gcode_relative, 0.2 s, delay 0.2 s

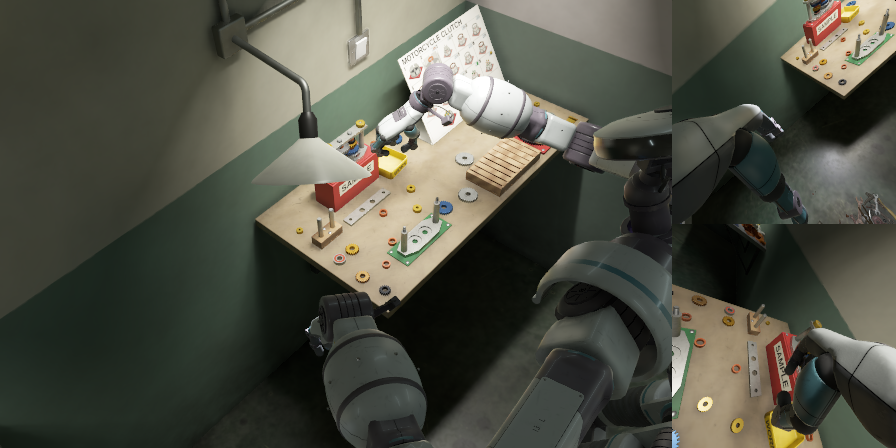R 826 -175 168, 12 -12 -99, 59 81 -3, 17, tips 24 32 133, 26 84 135, 9 54 92. L 443 450 234, -25 5 -97, -95 17 25, 119, tips 22 14 152, 30 -130 154, 6 -130 154. Base. Camera -94 939 1428, 50 -47 -73, -73 -68 -6

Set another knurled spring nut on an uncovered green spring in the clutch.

T1 G91 G1 X20.2 Y48.9 Z-15.0 A-0.5 B-0.4 C0.9 S17.1
